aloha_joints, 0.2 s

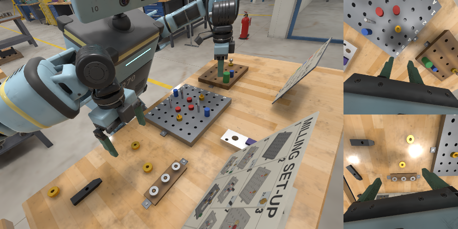R joints 150 73 -98 125 -70 102 -126, 382 -336 171, 0 0 -100, -1 100 0, 110. L joints 140 28 -96 99 -72 91 -94, 494 105 155, 0 0 -100, -28 96 1, 38. Torso joints 364. Base. Camera 691 -524 508, -46 60 -65, 85 50 -15
[2.452, 0.489, -1.680, 1.720, -1.250, 1.590, -1.645, 0.34, 2.625, 1.271, -1.707, 2.187, -1.225, 1.777, -2.206, 1.00, 0.364, 0.000, 0.000, 0.000]

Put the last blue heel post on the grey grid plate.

[2.455, 0.621, -1.687, 1.778, -1.264, 1.610, -1.621, 0.34, 2.625, 1.270, -1.706, 2.186, -1.225, 1.778, -2.206, 1.00, 0.364, 0.000, 0.000, 0.000]
